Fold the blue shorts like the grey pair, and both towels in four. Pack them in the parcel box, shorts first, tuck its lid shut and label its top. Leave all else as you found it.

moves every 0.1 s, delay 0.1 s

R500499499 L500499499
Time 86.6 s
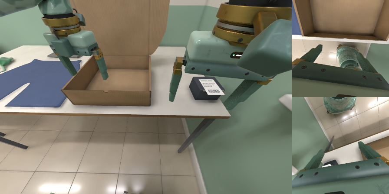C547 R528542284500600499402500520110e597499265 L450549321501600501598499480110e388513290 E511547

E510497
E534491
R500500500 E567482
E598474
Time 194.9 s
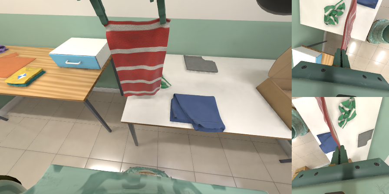C552 R513527356527594521509475596003e537495286 L461527360512596523491524403003e409506301 E506551

hold
hold
hold
hold
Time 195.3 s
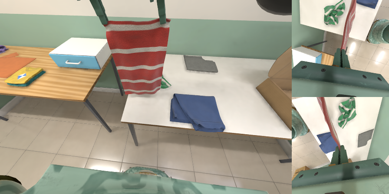C552 R513527356527594521509475596003e537495286 L461527360512596523491524403003e409506301 E506551

hold
hold
hold
hold
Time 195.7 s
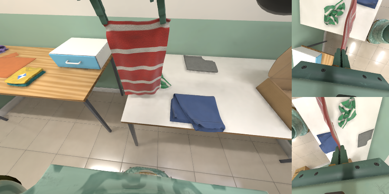C552 R513527356527594521509475596003e537495286 L461527360512596523491524403003e409506301 E506551

hold
hold
hold
hold
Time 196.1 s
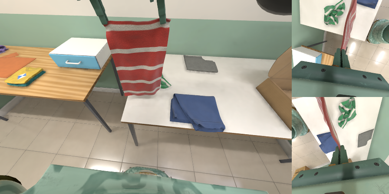C552 R513527356527594521509475596003e537495286 L461527360512596523491524403003e409506301 E506551

hold
hold
hold
hold
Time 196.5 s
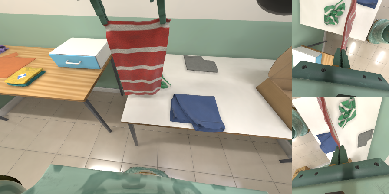C552 R513527356527594521509475596003e537495286 L461527360512596523491524403003e409506301 E506551

hold
hold
hold
hold
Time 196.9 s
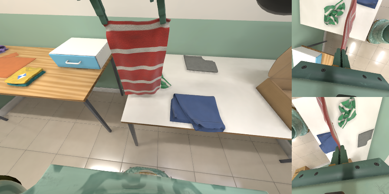C552 R513527356527594521509475596003e537495286 L461527360512596523491524403003e409506301 E506551

hold
hold
hold
hold
